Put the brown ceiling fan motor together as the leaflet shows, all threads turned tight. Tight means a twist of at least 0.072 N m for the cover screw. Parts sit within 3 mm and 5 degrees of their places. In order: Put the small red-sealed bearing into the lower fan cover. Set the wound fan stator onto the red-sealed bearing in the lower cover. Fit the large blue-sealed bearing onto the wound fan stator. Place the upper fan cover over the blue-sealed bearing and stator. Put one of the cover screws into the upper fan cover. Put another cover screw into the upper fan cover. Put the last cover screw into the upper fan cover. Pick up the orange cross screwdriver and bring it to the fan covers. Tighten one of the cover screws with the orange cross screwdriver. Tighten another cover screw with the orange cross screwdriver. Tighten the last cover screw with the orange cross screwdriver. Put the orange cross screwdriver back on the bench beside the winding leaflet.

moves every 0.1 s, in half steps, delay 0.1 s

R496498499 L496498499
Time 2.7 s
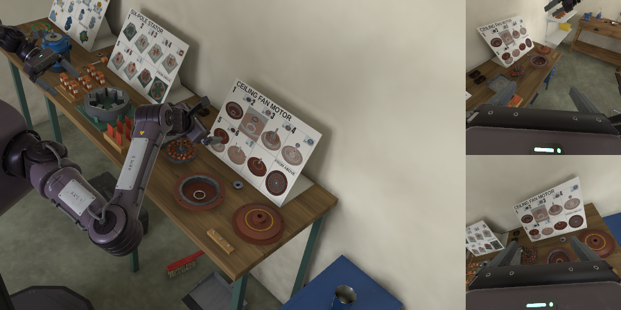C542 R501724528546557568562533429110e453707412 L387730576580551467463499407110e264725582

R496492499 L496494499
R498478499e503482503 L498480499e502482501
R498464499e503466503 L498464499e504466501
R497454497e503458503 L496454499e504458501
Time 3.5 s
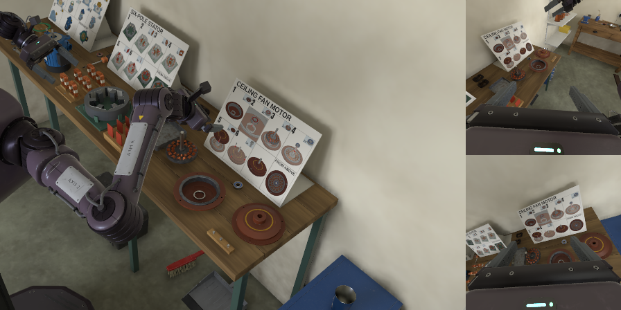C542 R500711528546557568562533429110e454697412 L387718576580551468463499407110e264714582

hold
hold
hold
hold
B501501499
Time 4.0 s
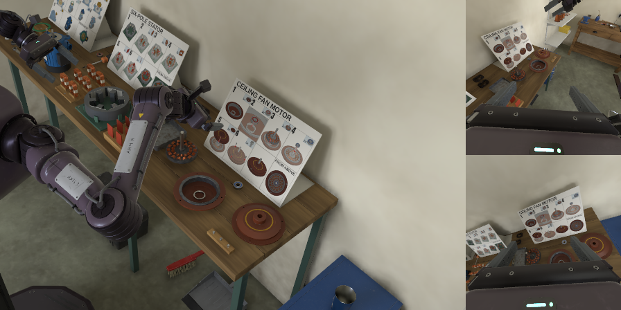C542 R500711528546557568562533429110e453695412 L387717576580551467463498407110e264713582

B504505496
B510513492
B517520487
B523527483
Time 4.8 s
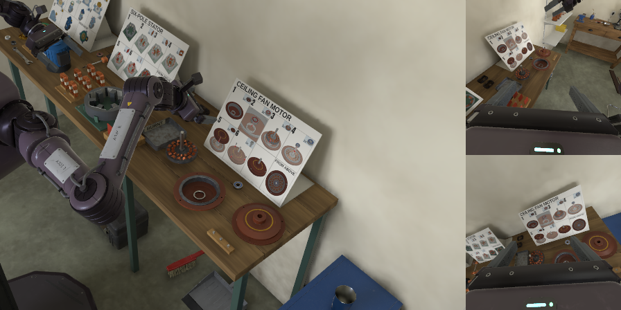C542 R496711537551557564557533425110e441695425 L386717593577551462456498410110e264713608

B542548468
B544550467
B544550467
B544550467
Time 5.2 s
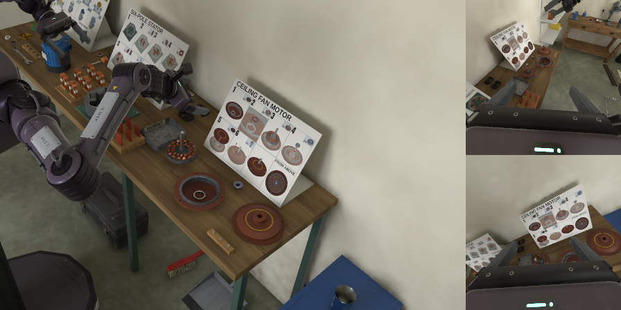C542 R491711547557557559549533420110e425695442 L388717614573551454447499415110e268713642

B542549468
B540547469
B536543472
B532538475
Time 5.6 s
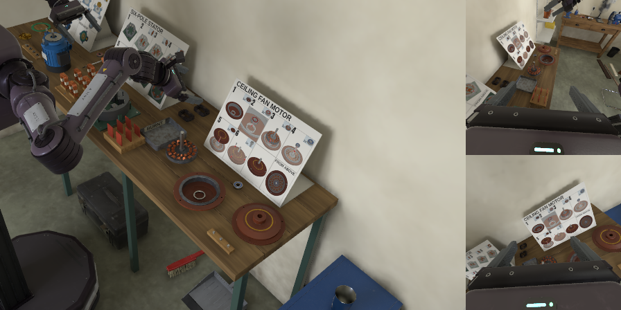C542 R488711560563557552541533415110e411695461 L391717637568551447439498421110e275713676

B528533479
L500498494 B524527482
B518521486
B511514491
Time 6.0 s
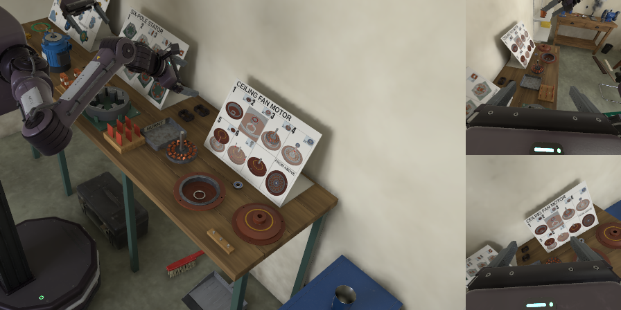C542 R486711569566557548535533412110e402695475 L395717652564551442434498425110e281712699

B505506496
hold
hold
hold
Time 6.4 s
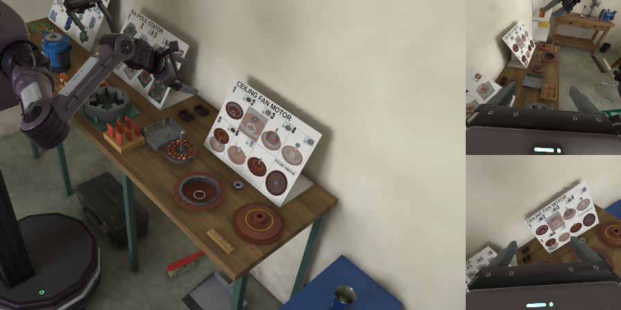C542 R485711570567557547533533412110e400695478 L396717655563551441433498426110e283712704

hold
hold
hold
hold
